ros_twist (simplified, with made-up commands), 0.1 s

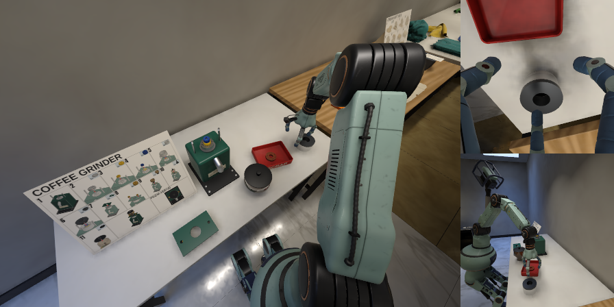R 437 -328 853, 0 0 -100, 76 -65 0, 98, tips 0 -57 147, 50 28 147, -49 28 147. Base. Head -22 53. Camera 44 182 1453, 55 -22 -80, -37 -93 0

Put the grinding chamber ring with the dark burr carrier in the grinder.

twist: {linear: {x: -0.024, y: -0.193, z: -0.074}, angular: {x: 0.08, y: 0.03, z: 0.08}}
gripper: {position: 0.099}
thumb: {thumb_x: 0.000, thumb_y: 0.000, thumb_z: 0.000}
index: {index_x: 0.000, index_y: 0.000, index_z: 0.000}
middle: {middle_x: 0.000, middle_y: 0.000, middle_z: 0.000}
cmd_vel: {linear: {x: 0.000, y: 0.000}, angular: {z: 0.00}}
head: {pan: 0.00, tilt: 0.00}
